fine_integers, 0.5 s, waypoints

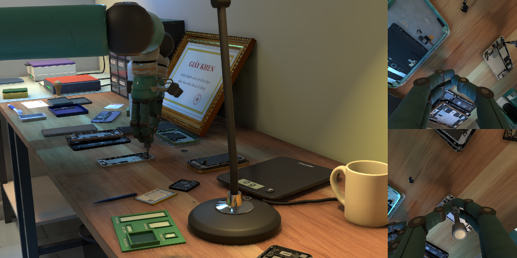R 516 -98 64, 0 0 -100, -72 -69 0, 3, tips 0 -10 145, 12 10 146, -12 12 146. L 563 42 38, -28 -12 -95, -70 -65 29, 0, tips 0 6 145, 12 -4 146, -12 -3 146. Base. Camera 71 -1256 391, 43 87 -25, 89 -45 -2
51611,-9784,6433,28874,-12306,57,340,0,-959,14516,1151,954,14585,-1151,1228,14556,56322,4190,3770,26488,-11768,-3050,0,0,568,14510,1152,-393,14625,-1152,-318,14633,0,0,0

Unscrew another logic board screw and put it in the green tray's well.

51614,-9798,6232,28870,-12274,28,0,0,1128,13421,1151,-247,14063,-1152,-698,13715,56343,4167,3771,26489,-11768,-3052,0,0,388,14444,1151,-241,14542,-1151,-162,14586,-3,3,-1
